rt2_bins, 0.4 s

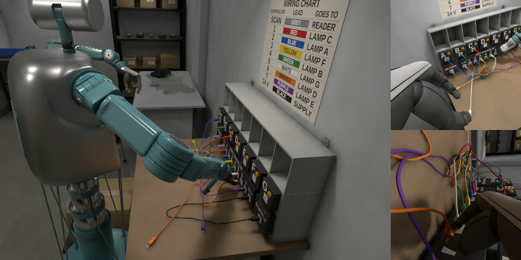R 477 -425 59, 61 -29 -73, 43 90 0, 2, tips 17 34 124, 16 58 125, 7 45 63. L 360 197 289, -23 -46 -86, -83 56 -8, 16, tips 15 -25 124, 16 -68 125, 6 -43 74. Base. Camera -150 -930 692, 57 69 -46, 78 -62 3

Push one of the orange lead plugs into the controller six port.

0 132 126 128 128 128 128 255 127 129 128 128 127 128 128 128 128 128 128 128 128 128 128 212 128 128 128 128 128 128 128 128 128 128 128 128
